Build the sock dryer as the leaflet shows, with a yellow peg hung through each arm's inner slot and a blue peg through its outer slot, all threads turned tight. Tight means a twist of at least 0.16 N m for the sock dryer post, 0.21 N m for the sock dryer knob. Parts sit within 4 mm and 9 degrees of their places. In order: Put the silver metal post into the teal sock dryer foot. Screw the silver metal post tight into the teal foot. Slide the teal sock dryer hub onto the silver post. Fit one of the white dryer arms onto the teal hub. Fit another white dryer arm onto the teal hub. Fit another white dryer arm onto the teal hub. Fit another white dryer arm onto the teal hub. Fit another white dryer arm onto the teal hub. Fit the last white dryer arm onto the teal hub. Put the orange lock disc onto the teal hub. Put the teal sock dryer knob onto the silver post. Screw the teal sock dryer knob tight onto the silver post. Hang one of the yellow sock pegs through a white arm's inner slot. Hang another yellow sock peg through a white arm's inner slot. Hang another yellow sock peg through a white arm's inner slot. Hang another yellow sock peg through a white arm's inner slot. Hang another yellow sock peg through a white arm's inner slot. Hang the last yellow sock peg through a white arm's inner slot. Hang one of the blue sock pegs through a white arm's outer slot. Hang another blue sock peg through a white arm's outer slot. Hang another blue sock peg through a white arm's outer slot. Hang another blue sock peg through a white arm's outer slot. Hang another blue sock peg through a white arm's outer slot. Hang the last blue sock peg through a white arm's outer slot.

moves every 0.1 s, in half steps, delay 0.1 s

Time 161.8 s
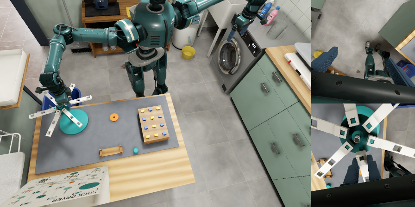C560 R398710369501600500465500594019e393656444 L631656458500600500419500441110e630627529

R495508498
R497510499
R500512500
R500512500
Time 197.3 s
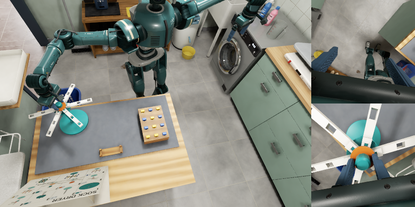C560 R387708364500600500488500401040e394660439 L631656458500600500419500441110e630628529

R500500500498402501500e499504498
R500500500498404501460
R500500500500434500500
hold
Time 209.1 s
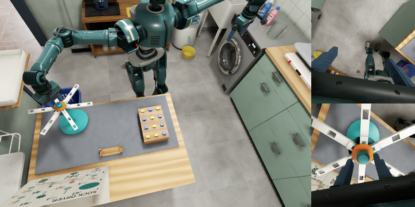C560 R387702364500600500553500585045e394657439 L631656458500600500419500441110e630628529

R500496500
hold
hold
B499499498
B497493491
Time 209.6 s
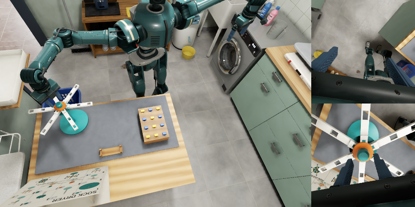C560 R387699364500600500553500585045e394657438 L631656458500600500419500441110e630628529

B494484481
B492477472
B490475468
B490476470
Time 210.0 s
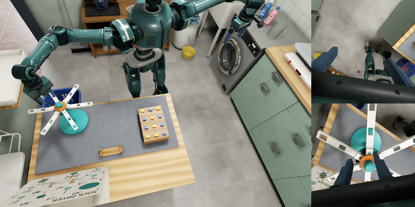C560 R374699369500600500557500582045e385657443 L622656450500600500416500445110e625628521

B492480476
B495488485
hold
hold
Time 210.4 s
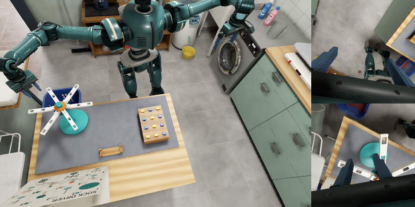C560 R355700378500600500563500577045e372657450 L608656440500600500412500452110e618628510

hold
hold
hold
hold
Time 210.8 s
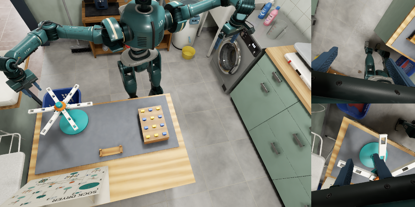C560 R356699378500600500563500577045e372657450 L610656440500600500412500452110e618628510

hold
R504480500500496500500
R512462497500490500488e502482495
R536464492500472500500e505466496
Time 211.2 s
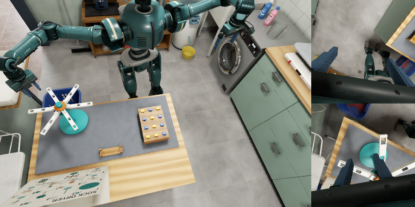C560 R356698378500600500562500578045e372656450 L609656440500600500412500452110e618628510

R562472488500450500500e506464498
R588484482500430500500e505476496
R607494481500414500500e502494484
R615504481500406500500e501508476
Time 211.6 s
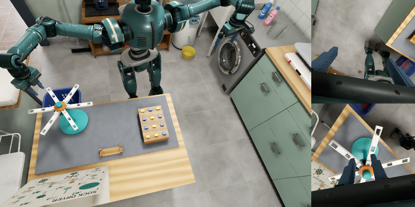C560 R369691375500600500531500595033e373650449 L609656440500600500412500452110e618628510

R620510482500404500500e502514467
R620518486500404500500e503518460
R618522489500402500500
R619526491499402498500
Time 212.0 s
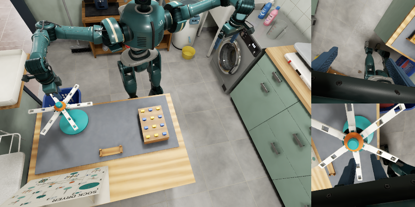C560 R395694371499600500459499591033e374652442 L609656440500600500412500452110e618628510

R620530492501404497500
R620536497500404500500
R618542499500404500500
R619548501500402500500
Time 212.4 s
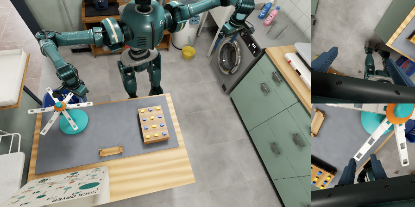C560 R422700370499600500407499538033e377657429 L609656440500600500412500452110e618628510

R620554503500402500500
R620562508502404499500
R621566511501404497500e556548421
R619568512499404498500e568542423
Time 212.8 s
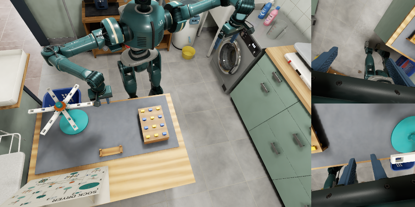C560 R449713372499600500407499463033e386666411 L609656440500600500412500452110e618628510

R621568516500402500500e578548425
R620568518500402500500e587554432
R617568522502406499500e593554443
R608560521499412498500e592546454
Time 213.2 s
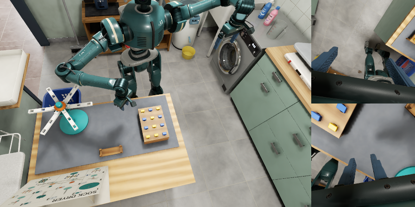C560 R476728375499600500458500409033e404677394 L609656440500600500412500452110e618628510

R595554522499422498500
R570544517500444500500
R543532511500464500500
R521516504501482497500
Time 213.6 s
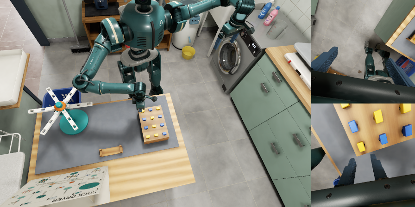C560 R497740380499600500514500401033e422686386 L609656440500600500412500452110e618628510

hold
hold
hold
R499510498498504501500
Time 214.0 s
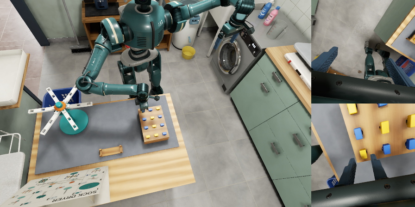C560 R500742381500600500522500403033e424687386 L609656440500600500412500452110e618628510

R499522498
R501530497500504500500
R501534497500504500500
R500528500
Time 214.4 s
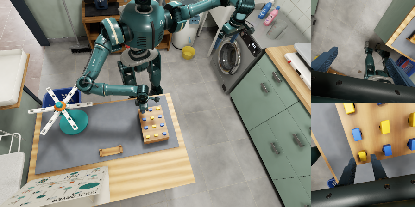C560 R500746381500600500520500402033e424689386 L609656440500600500412500452110e618628510

R500520500500502500500
R500512500
R501506502
hold
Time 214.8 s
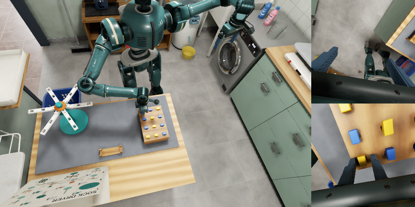C560 R500751380500600500518500402033e425691387 L609656440500600500412500452110e618628510

hold
R500500500500500500466
hold
hold
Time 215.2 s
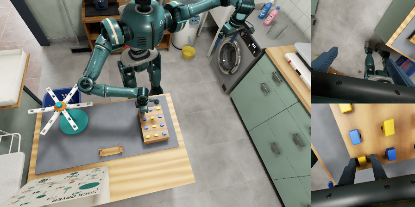C560 R500751381500600500518500402029e425691387 L609656440500600500412500452110e618628510

hold
hold
hold
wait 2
R500472500
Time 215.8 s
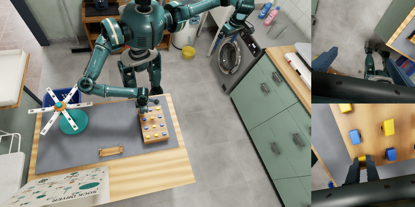C560 R500751381500600500518500402014e425691387 L609656440500600500412500452110e618628510

R500440500
R497418499500502500500
R488408498500508500500
R465406493501524502500
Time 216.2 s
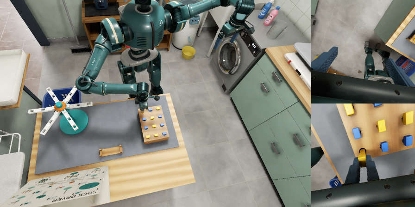C560 R499737380500600499517499401014e424687386 L609656440500600500412500452110e618628510

R439410488502540504500
R411418482502556506500
R394424478502570506500
R385428477500576504500
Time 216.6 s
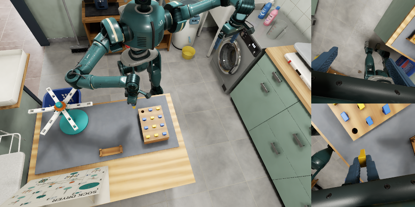C560 R484718377498600501481500402014e414678388 L609656440500600500412500452110e618628510

R381432479500578504500
R381436479499580503500
R381440479496580502500
R381444479495580498500
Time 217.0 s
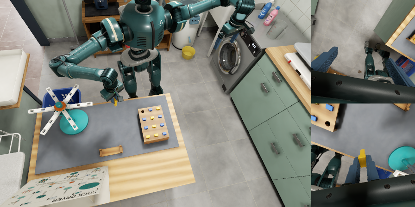C560 R458703372496600501429499430014e396669400 L609656440500600500412500452110e618628510

R382448481492578497500
R382452481492578497500
R382456481492578497500
R382462481492578497500e467488563
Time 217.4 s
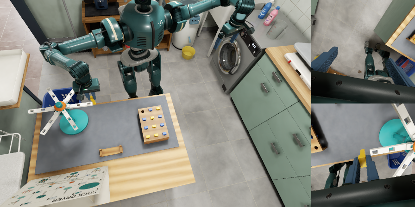C560 R431691367499600498401499484014e382662417 L609656440500600500412500452110e618628510

R383468483491578495500e476490557
R382476485492578497500e480494551
R381482488494578496500e485478549
R381490488498578496500e490460545
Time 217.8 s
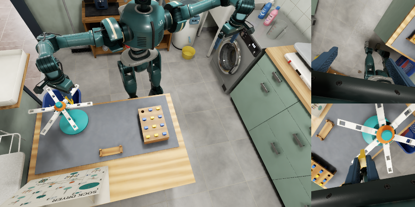C560 R405685363500600492410503543014e376659430 L609656440500600500412500452110e618628510

R381498490500578496500e497448536
R385510488500576496500e501456523
R392522490502574495500
R406536493505562496500
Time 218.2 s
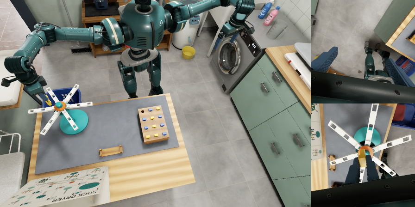C560 R378685361499600493451506587014e375650438 L609656440500600500412500452110e618628510

R427544495506548498500
R458542498508528499500
R483534500509512501500
R496520500
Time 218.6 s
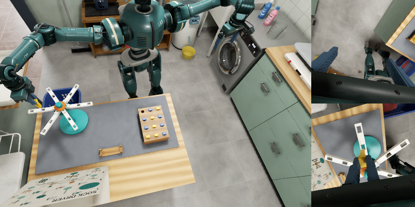C560 R364694360500600498480502598014e376650436 L609656440500600500412500452110e618628510

hold
hold
hold
R502502499
R502506499
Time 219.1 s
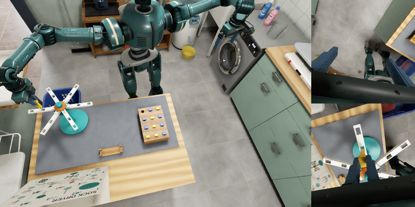C560 R364695360499600499481501598014e376650435 L609656440500600500412500452110e618628510

R502510499
R502512499
R504512498
R502510499
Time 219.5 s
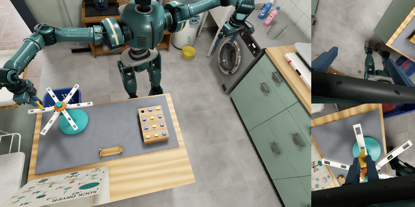C560 R365698360499600499481501598014e376650435 L609656440500600500412500452110e618628510

R500510500
R500510500
R500510500
R500506500
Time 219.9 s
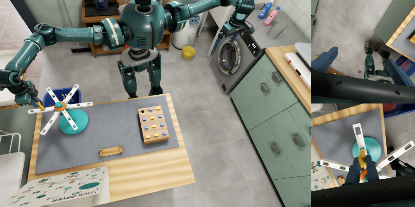C560 R365700360499600499480501598014e376651435 L609656440500600500412500452110e618628510

hold
hold
R500512500
R499528498
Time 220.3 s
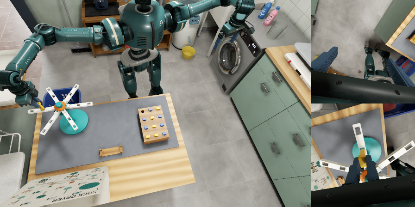C560 R365701360499600499480501598014e376651435 L609656440500600500412500452110e618628510

R499540498
R502546499
R502540499
R500530500500500500510
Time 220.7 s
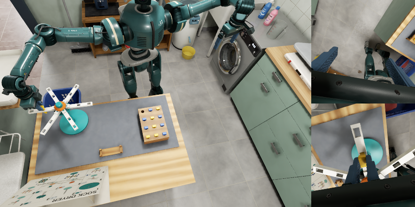C560 R365710360499600499480500598014e376651435 L609656440500600500412500452110e618628510

R500516500
R500506500
hold
hold
hold
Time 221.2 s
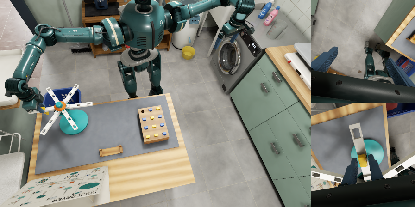C560 R365713360499600499480500598024e376651435 L609656440500600500412500452110e618628510

R516466498500500500509
R536434494e500502500
R565436491501498497500
R594454486500498494500
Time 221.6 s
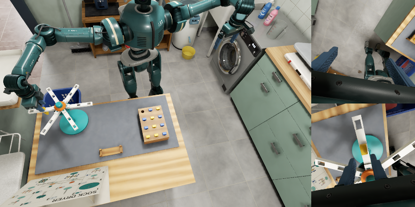C560 R371704359500600499480501598033e376651435 L609656440500600500412500452110e618628510

R613474480499500492500
R625490478499500492500
R627506479499500492500
R629516478498500490500
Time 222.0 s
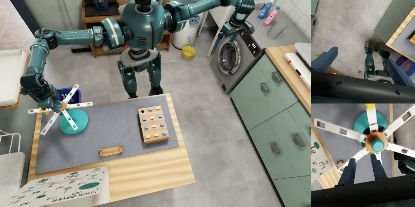C560 R396699355505600498480503598033e377653430 L609656440500600500412500452110e618628510

R629526478499498492500
R627536479498498494500
R627544479
R627546479498500496500
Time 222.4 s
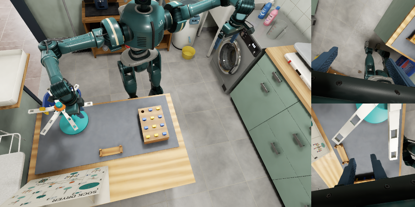C560 R425706350510599497479505598033e381660418 L609656440500600500412500452110e618628510

R627550479
R627554479e565550426
R625556478501500502500
R625554478502498504500
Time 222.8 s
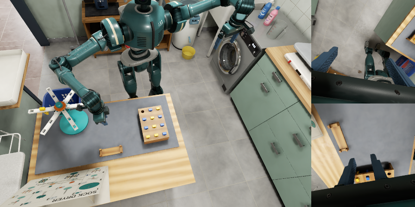C560 R454717346511599497479505598033e393672403 L609656440500600500412500452110e618628510

R625556479502498506500
R625556479500500506500
R624552480500500506500
R622548481503500507500
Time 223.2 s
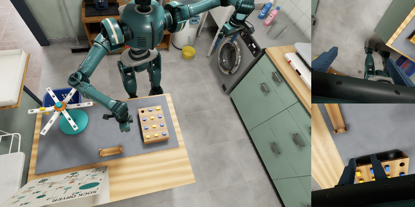C560 R482730342506600499478503598033e415683388 L609656440500600500412500452110e618628510

R614546482501500508500
R599540484500498506500
R572530486500498504500
R544522491
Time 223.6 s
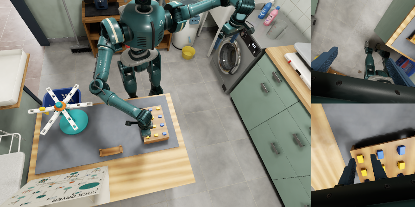C560 R506739338501600501477500597033e442688382 L609656440500600500412500452110e618628510

R520514496
hold
hold
hold
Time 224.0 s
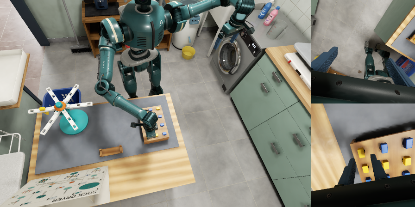C560 R510741338500600500477500597033e449688382 L609656440500600500412500452110e618628510

R498512496500504500500
R498524494500506500500
R498534494500504500500
R498536496500504500500
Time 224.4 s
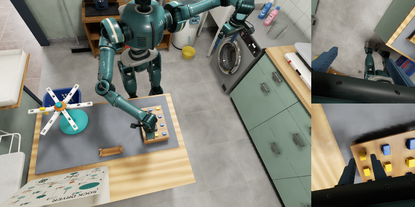C560 R510745337500600500480500598033e449689382 L609656440500600500412500452110e618628510

R499532498
R500522500
R500512500
R500506500
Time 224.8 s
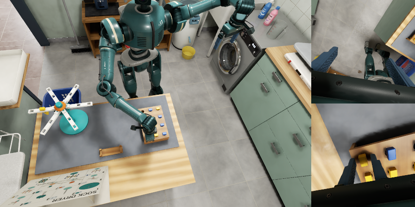C560 R510751337500600500481500598033e450692383 L609656440500600500412500452110e618628510

hold
hold
R500500500500500500466
hold
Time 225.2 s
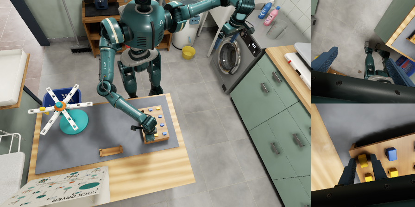C560 R510751336500600500481500598033e451692383 L609656440500600500412500452110e618628510

hold
hold
hold
hold
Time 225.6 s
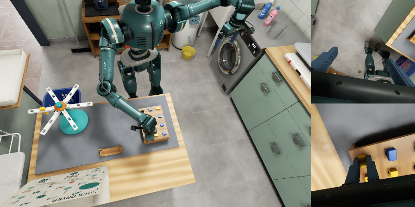C560 R510751336500600500481500598014e451692383 L609656440500600500412500452110e618628510

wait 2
R500472500
R498440501
R494416500
R487406505502502499500
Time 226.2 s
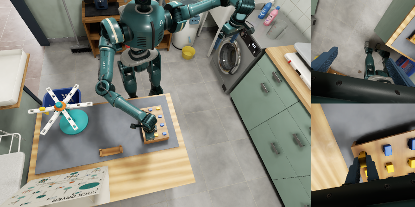C560 R509743336500600500482500598014e449690382 L609656440500600500412500452110e618628510

R466404512502508499500
R441412520500512500500
R414420528500518500500
R398428535503522501500
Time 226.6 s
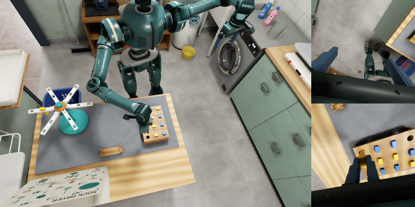C560 R500722340501600499489501599014e440683381 L609656440500600500412500452110e618628510

R388434539503524501500e391460525
R385438540500526500500e389454534
R385442540501526497500
R385444540500524494500
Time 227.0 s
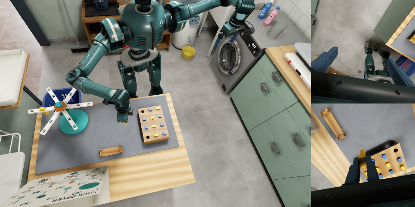C560 R475707348501600499508501600014e417675386 L609656440500600500412500452110e618628510

R384448538498524494500
R384450538498526496500
R383454541502526499500
R383458541503526501500
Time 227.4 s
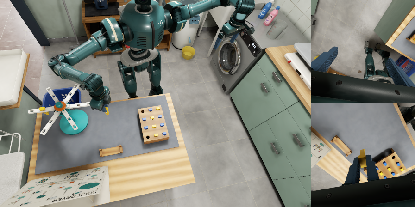C560 R449696356505600496527502596014e395668401 L609656440500600500412500452110e618628510

R384460538503526501500
R384462538503524503500
R385468540504524505500
R385474540506526504500e465458590
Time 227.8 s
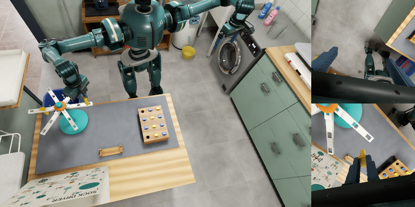C560 R423687365502600498544501590014e381661419 L609656440500600500412500452110e618628510

R385482540505526502500e474434601
R385490540503524501500e488416604
R387500539501524502500e500422597
R389514536501524502500e504452578
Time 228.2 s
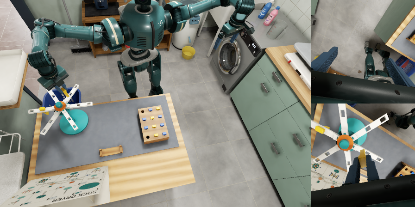C560 R397684374501600501561499579014e375647441 L609656440500600500412500452110e618628510

R397532533500522500500e500484558
R408546529498520501500e497502546
R432550523499516503500
R458542515501510502500
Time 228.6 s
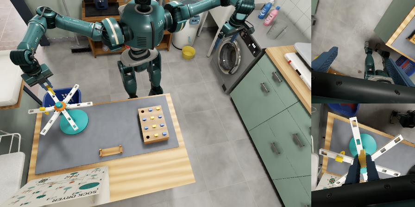C560 R375692381501600500573500568014e375641455 L609656440500600500412500452110e618628510

R481524506
R494508502500502500500
R500500500
hold
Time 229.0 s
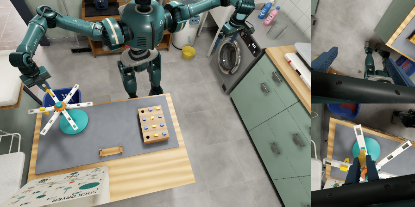C560 R371696382500600500575500566014e375642458 L609656440500600500412500452110e618628510

hold
hold
hold
R502500499
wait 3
R500502500
R500508500500498500500
R502512499
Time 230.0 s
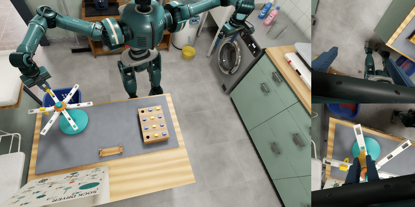C560 R372696382500600500575500566014e375642457 L609656440500600500412500452110e618628510

R501510497
R499510498
R500512500
R500510500
